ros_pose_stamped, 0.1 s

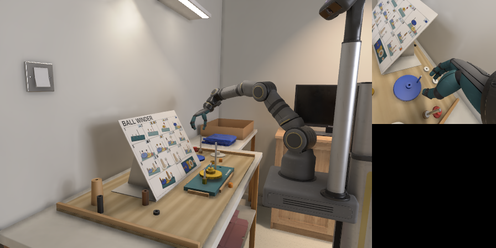R 555 -127 168, -12 26 -96, 88 48 2, 35, tips 13 15 105, 20 63 106, 5 63 105. Base. Camera 87 1096 391, 40 -90 -15, -91 -41 1
pose: {position: {x: 0.5553, y: -0.1272, z: 0.1685}, orientation: {x: -0.503, y: -0.853, z: -0.082, w: 0.117}}
gripper: {position: 0.0353}
thumb: {thumb_x: 0.0130, thumb_y: 0.0154, thumb_z: 0.1047}
index: {index_x: 0.0200, index_y: 0.0631, index_z: 0.1056}
middle: {middle_x: 0.0054, middle_y: 0.0634, middle_z: 0.1053}
base: {forward: 0.0000, left: 0.0000, turn_left: 0.000}

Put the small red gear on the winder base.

pose: {position: {x: 0.5849, y: -0.1823, z: 0.1661}, orientation: {x: -0.632, y: -0.756, z: -0.115, w: 0.122}}
gripper: {position: 0.0352}
thumb: {thumb_x: 0.0130, thumb_y: 0.0155, thumb_z: 0.1047}
index: {index_x: 0.0201, index_y: 0.0631, index_z: 0.1058}
middle: {middle_x: 0.0054, middle_y: 0.0632, middle_z: 0.1054}
base: {forward: -0.0001, left: 0.0000, turn_left: 0.000}
